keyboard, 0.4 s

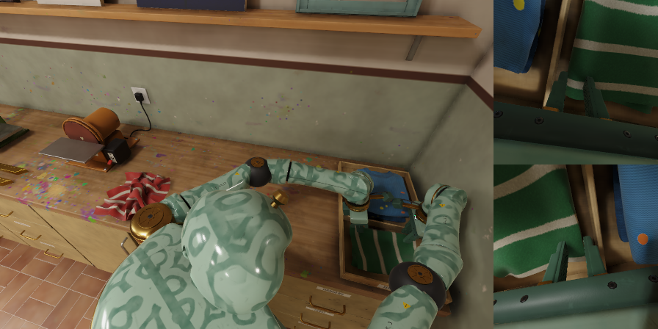R 527 701 397, 1 100 7, 27 -7 96, 24. L 381 695 435, 34 94 -3, -26 6 -96, 24. Base. Camera 738, -1 68 73, 100 1 0

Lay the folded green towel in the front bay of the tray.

R> d2 r32 w5 i3 l1 z2 L> d1 r31 w5 i3 q1 l1 z2
